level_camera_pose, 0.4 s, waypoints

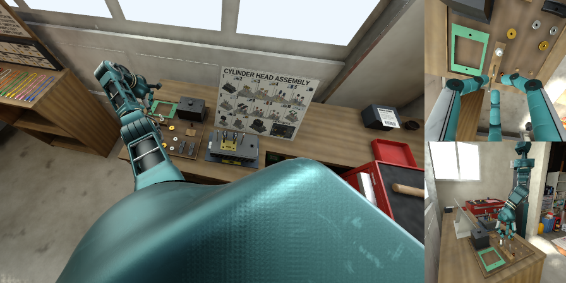R -312 588 514, 0 100 0, -45 0 -89, 27, tips 0 -22 152, 19 11 152, -19 11 153. Base. Head -39 61. Camera 1590, 0 88 48, 100 0 0
R422647378500600500455500411027t500500500i500500500m500500500 B500500500 E500500

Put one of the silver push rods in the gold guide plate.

R422647378500600500455500411016t500506500i494497500m506496499
